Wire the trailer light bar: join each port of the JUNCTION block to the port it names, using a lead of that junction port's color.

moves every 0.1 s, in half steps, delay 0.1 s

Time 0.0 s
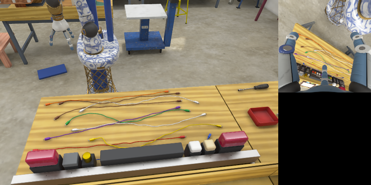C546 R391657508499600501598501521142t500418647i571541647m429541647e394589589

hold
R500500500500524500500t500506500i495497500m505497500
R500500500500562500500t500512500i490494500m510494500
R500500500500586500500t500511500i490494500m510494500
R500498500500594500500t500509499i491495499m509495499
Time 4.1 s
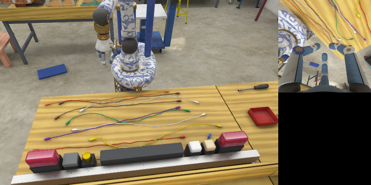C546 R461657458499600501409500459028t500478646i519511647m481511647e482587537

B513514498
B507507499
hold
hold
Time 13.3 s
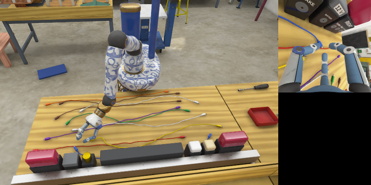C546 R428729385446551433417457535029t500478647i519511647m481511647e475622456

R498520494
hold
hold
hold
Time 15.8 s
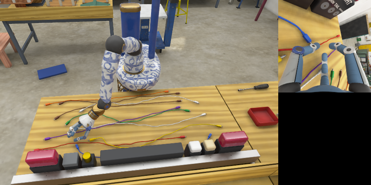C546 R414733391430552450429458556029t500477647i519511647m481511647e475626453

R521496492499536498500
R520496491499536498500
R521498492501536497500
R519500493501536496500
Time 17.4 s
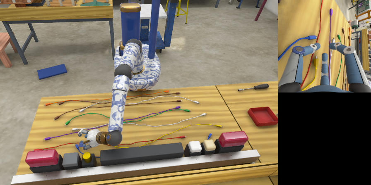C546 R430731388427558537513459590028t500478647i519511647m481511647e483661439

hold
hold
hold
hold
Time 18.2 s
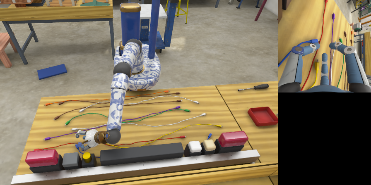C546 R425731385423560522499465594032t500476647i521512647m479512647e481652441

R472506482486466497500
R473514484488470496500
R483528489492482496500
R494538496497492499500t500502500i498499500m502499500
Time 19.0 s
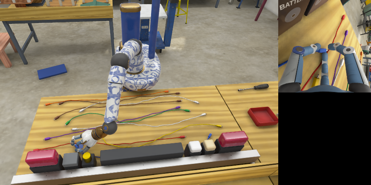C546 R420739381423563494466467588020t500480645i515509644m485510645e479644443

R501500502510466505500m494502503
R499500504501466504500i503501501
R499500504499466503500m496501501e520470510
R499500504499468503500
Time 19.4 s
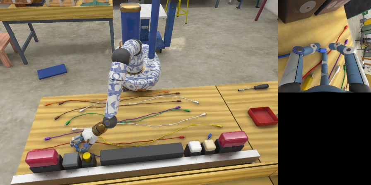C546 R420739381425561477446461574027t500478647i519511647m481511647e481638445

R500500506499468504500
R498498507499470503500m497501501
R505484507500488500500
R513468506500510500500
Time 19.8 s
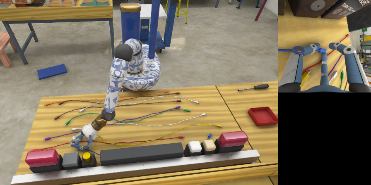C546 R420738382430560461431460561029t500477647i519511647m480511647e484633447

R518470502499526503500m501500500
R517478500499536503500m502500499
R520486501499540503500
R522490503499540503500
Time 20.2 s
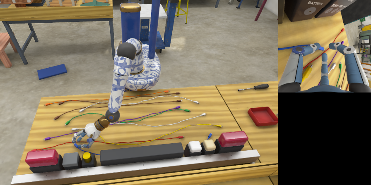C546 R423732383423559476446460574029t500477647i519511647m480511647e488631448

R525494504501538502500
R527496503501536502500
R534498505501528502500
R538498505500516500500
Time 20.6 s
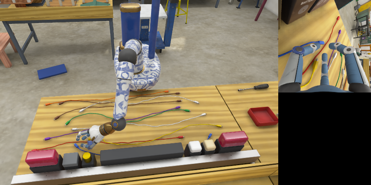C546 R429731384418557498469459586029t500477647i519511647m481511647e489638445

R525498506500508500500
hold
hold
hold
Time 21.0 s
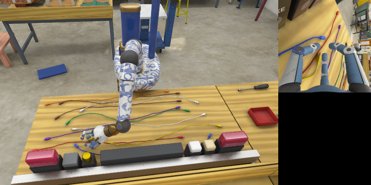C546 R434731385418557502474459587029t500477647i519511647m481511647e491639444

hold
R498484505498492501500
R495472510499484503500
R497476510499474503500
R498490505499466503500
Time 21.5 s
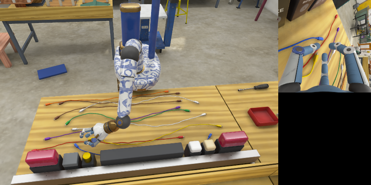C546 R433727386418556495467459585029t500477647i519511647m481511647e492635446

R496496508499464504500
R496496508499464504500
R496498506499464503500
R494500506499464503500
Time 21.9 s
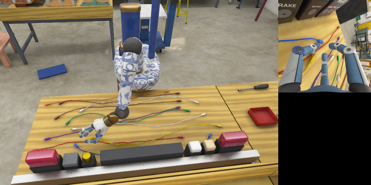C546 R432726387421554472446459573029t500477647i519511647m481511647e495626450

R496502506499464504500
R495502504498464505500
R493504505499464503500
R493504505499462503500
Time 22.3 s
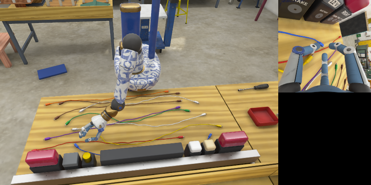C546 R431727387430552451429458556029t500477647i519511647m481511647e494622453

R492502503498462505500
R492506503498464505500
R488518502499474503500
R485526499500484500500
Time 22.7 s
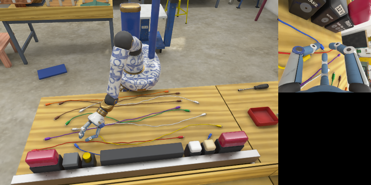C546 R430728388444550434418457537029t500477647i519511647m481511647e484621455

R489520498
hold
hold
hold
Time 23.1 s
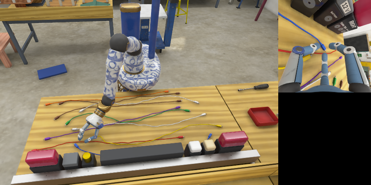C546 R429732387448550431416457533029t500477647i519511647m481511647e479623454

hold
R506482500500502500500
R515470499500506500500
R513480500500520500500
R507496495501532497500
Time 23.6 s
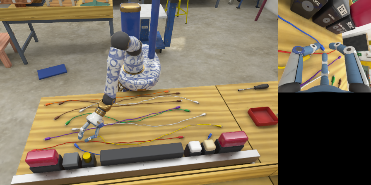C546 R430728387445550433417457536029t500477647i519511647m481511647e483621455

R508502493501538496500
R507502495501538496500
R506504494503538497500
R506504494503538497500
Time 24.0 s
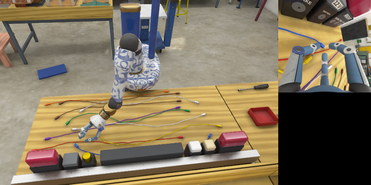C546 R431728387432552448427458555029t500477647i519511647m481511647e492623453

R506502494501538496500
R504502494501538496500
R502504493501538497500
R502504495501538497500
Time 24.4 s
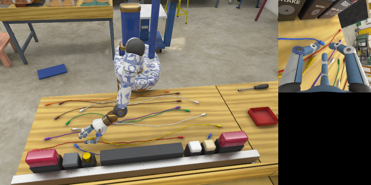C546 R431728386421554470445459573029t500477647i519511647m481511647e498628449

R502504495501538496500
R502504495501538496500
R502506495501534497500
R504508494501528497500
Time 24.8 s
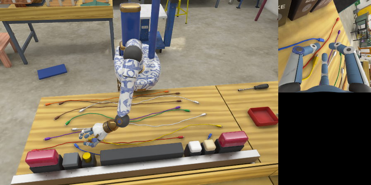C546 R432730386417556497469460586029t500477647i519511647m481511647e494638444

R502506495501516497500
hold
hold
hold
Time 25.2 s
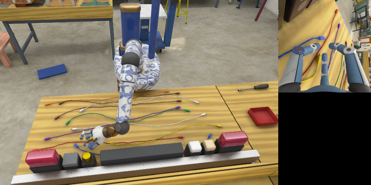C546 R433731385418557506478459588029t500477647i519511647m481511647e492641443

hold
R475508496498506501500t500498500i502501500m498501500
R452518490496510501500
R440526486494512502500
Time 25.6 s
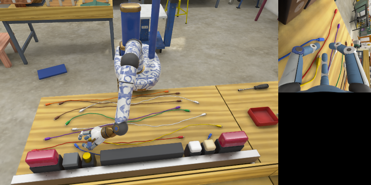C546 R429732385418557508481460589030t500476647i520511647m480512647e491643442

R440526488492510501500
R459528492494506500500
R478528497
R491518499
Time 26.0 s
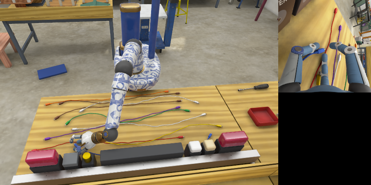C546 R418739382419557511487463592032t500475647i521512647m481513646e484655440

R496508499500500500500
Rt500506500i495497500m501496501
Rt500511500i490495500m506493501
Rt500512500i489494500m507492501
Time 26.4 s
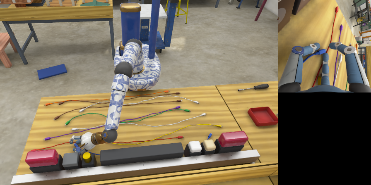C546 R418739382419557512487463592027t500479647i519511647m483514646e484655440

Rt500501499i497499499m501495500
Rt500505498i494496497m504493497
Rt500509496i491495495m508491495
R501502502
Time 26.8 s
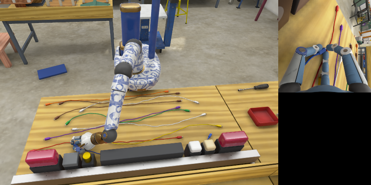C546 R418740382419557511487463592012t500485646i511506645m489510646e483656440

R501504504
R501504504
R501508502i499499500
R501510502
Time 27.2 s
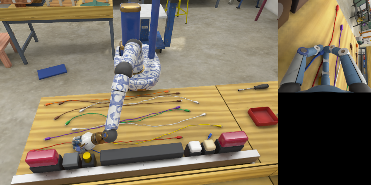C546 R418740383419557511487463592005t500488646i505503643m492511646e484655440

hold
R499510503
hold
hold
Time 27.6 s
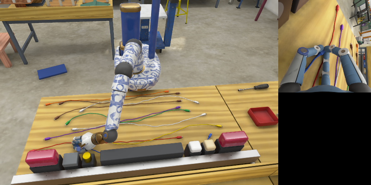C546 R418740383418557511487464592005t500488646i506503643m492511646e484656440

hold
R499502503
R499492503
R499474509
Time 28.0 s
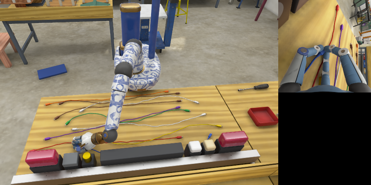C546 R418740383419557511487463592005t500488646i505503643m492511646e484655440

R498454518t500505498i499500500m503492497
R498456518
R500480511
R501496502
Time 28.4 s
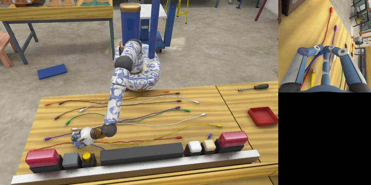C546 R418732386419557511487464592005t500488646i505503644m491511646e484646442

hold
hold
hold
R514478503t500509496i495497497m508490494
R530458506t500512494i491495494m512487491
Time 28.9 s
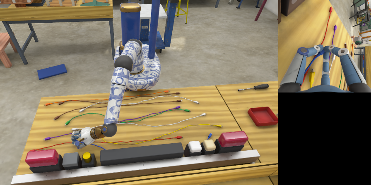C546 R418732386419557511487463592005t500488646i505503644m491511646e484646442

R546462503500494500500t500512494m513487491
R552478496501486502500t500510495i494497496m511488492
R538488495499474503500t500508496i497499498m509489494
R520494497499466503500
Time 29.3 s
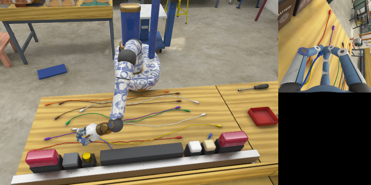C546 R426725386418557507482463591003t500489646i503502643m491511646e489638444

R511498502501464502500
R511500500501462502500
R511500500499462503500
R509500501499462503500
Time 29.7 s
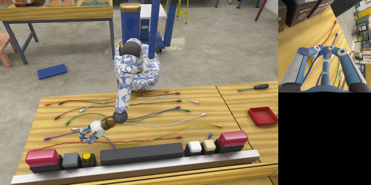C546 R430724385419555480455463582003t500489646i504502643m491511646e495627450

R509500501499462503500
R507500502499462503500
R509500501501462502500
R506500500501462504500
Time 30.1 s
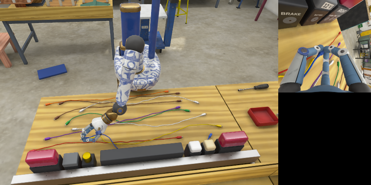C546 R432724384427553457434463566003t500489646i504502643m491511646e497622453

R504500499499462504500
R505502496499462503500t500509496m510488492
R507502495499462503500t500511495i495498497m512487491
R505500496499460503500t500512494i493497496m513486490
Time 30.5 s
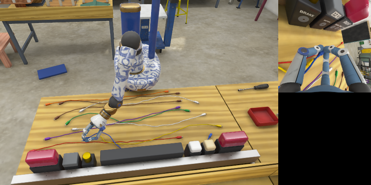C546 R434725383441552438419462545003t500488646i504502643m491511646e489619456

R505500496499460503500
R504502494499460503500
R504502494499460503500
R502502495499460504500m514486489
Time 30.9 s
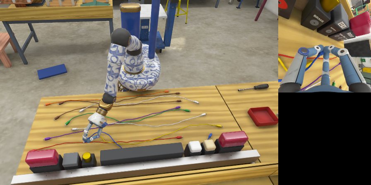C546 R436725382458551425411461523003t500489646i504502643m492511646e479618458

R500502494499460504500
R499502492499460503500
R502504493499460503500e447514513
R501504491499460503500
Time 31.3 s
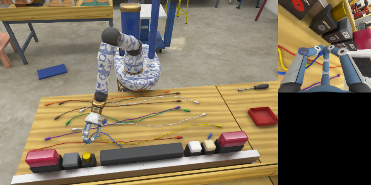C546 R438726380481550416409459497003t500489646i504502643m492511646e467619461

R501502491499460503500
R499502492497460503500
R499504492497460503500
R500506489499462504500
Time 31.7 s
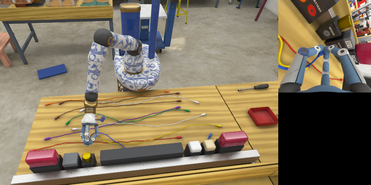C546 R439727379505549413414458471003t500489646i504502643m492511646e457623464

R503510484499470503500
R508512480501478502500t500508496i498500499m509488493
R508508487501488502500
hold
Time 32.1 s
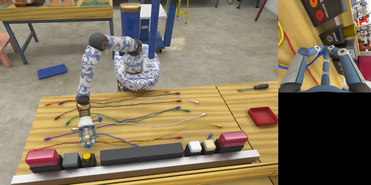C546 R441729376524549416424456452003t500489646i504502643m492511646e451629463

hold
hold
hold
R506498481502504499500
R512496462506508500500
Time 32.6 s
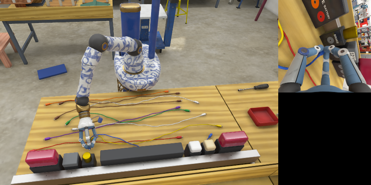C546 R441730375525549417425456451004t500489646i504502643m492511646e451629463

R515496460507508502500
R512496468504506501500t499509495i497499499m510487492
R505498479
R503500486
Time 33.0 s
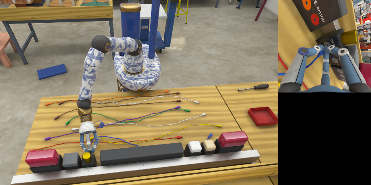C546 R444729367521553418422458453004t500489646i504502643m492511646e455629460

R502500489t499509496i498500499m509487493
R502500489
R500500489
R502500489t499510495i497499498m511487491
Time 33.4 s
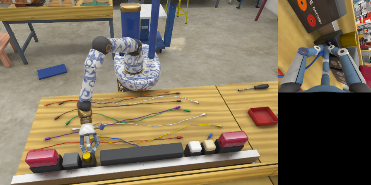C546 R444729365521553418422458453003t500488646i504502643m491510646e455630459

R503500490t499512494i495499498m512486490
R503500490500500500500t499513493i494498497m514485489
Rt499513493
Ri495498497
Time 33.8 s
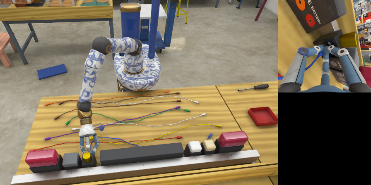C546 R444730364521553418422458453003t500489646i503502643m491510646e456631459

Rt499512494
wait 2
R501500497t500506497i498499499m507492495
R500500500t500501500i499500500m501500500
Rt500499500i501500500m499500500
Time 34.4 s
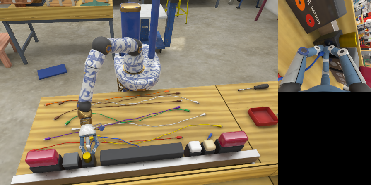C546 R444730364521554418422458453003t500488646i503502643m491511646e456631459

R499498498500502500500t500498500i502501500m499500500
R499498498500508500500t500498500i503501500m498500500
R501502502500512500500t500498499i503502500m498501499
R498508524500514500500t500497499i503502500m496502499
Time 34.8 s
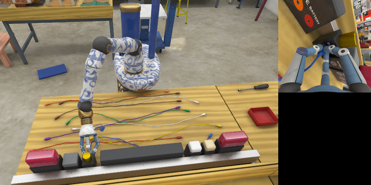C546 R444729364517554417420458456008t500486646i505503643m489511646e456630459

R496510542500516500500t500502501i504502504m500495501
R496504529i506504504
Rt500503501i505503503m501495501
R500500500500500500500t500505500m504496500
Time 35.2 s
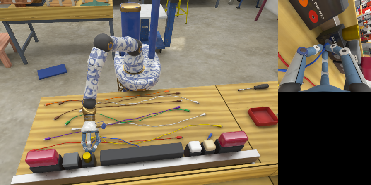C546 R443731370510553416417458463010t500487647i511506646m488508647e458627460

Rt500506500m505496500
hold
Rt500505497i494496497m506496496
R501496496t500516491i480489489m520488487
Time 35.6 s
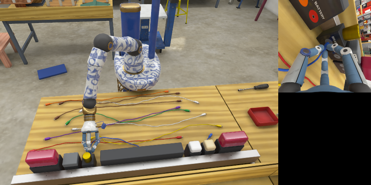C546 R443731370510554416417458463008t500490648i513507647m490506648e458627460

R501492491t500524484i471483479m529482476
R504492488t500526483i471484477m532481473
R507498483
R508500480
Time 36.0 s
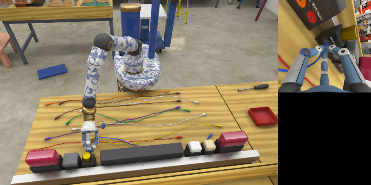C546 R443729369510554416417458463001t500492646i506504644m490505647e458627460

R507500478i475485479
hold
hold
hold
R508502480
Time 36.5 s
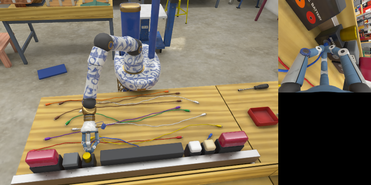C546 R443729369510554416417458463001t500492646i505503644m489504647e458627460

R508504480
hold
hold
hold
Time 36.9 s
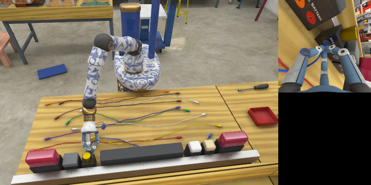C546 R443730368510554416417458464001t500492646i505504644m489504647e458627460

hold
R508506480
R508508480
hold
hold
